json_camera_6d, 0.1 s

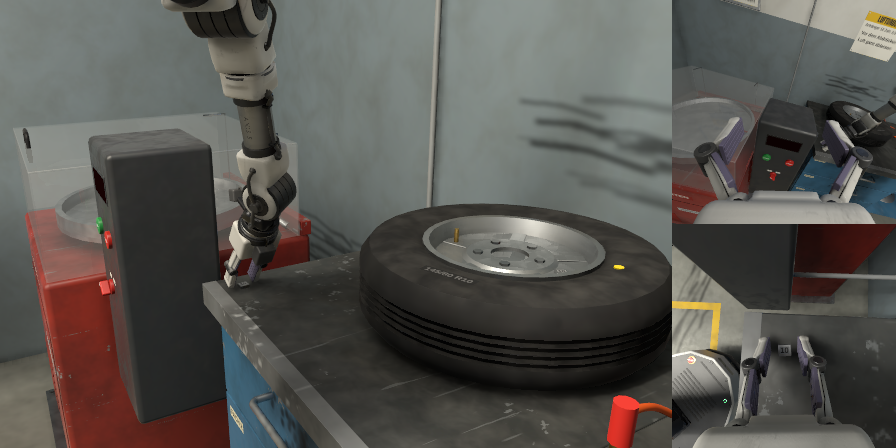R -171 94 1115, -30 65 69, 83 -18 53, 35. L -651 -285 1064, 82 -12 56, 57 7 -82, 96. Camera 471, 0 -95 -32
{"right": {"position": [-0.171, 0.094, 1.115], "rotation": [-0.471, -0.735, 0.487, 0.829, -0.180, 0.529], "gripper": 0.035}, "left": {"position": [-0.651, -0.285, 1.064], "rotation": [-0.059, -0.990, -0.126, 0.568, 0.070, -0.820], "gripper": 0.096}}

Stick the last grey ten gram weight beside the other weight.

{"right": {"position": [-0.172, 0.096, 1.115], "rotation": [-0.471, -0.736, 0.487, 0.830, -0.181, 0.528], "gripper": 0.035}, "left": {"position": [-0.651, -0.285, 1.065], "rotation": [-0.058, -0.990, -0.127, 0.569, 0.071, -0.820], "gripper": 0.096}}
